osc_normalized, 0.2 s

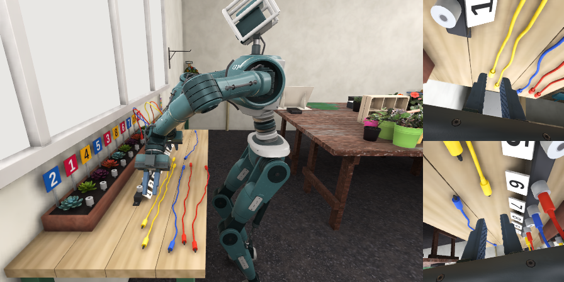R 409 2 67, -2 -64 -77, 100 -3 0, 22. L 428 407 66, 3 63 -78, -100 5 0, 21. Base. Camera 240 1052 466, -2 -94 -33, -100 2 1

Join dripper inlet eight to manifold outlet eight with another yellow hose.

[0.000, 0.000, 0.000, 0.000, 0.000, 0.000, 0.61, 0.000, 0.000, 0.000, 0.000, 0.000, 0.000, 0.62, -0.005, 0.129, 0.000]
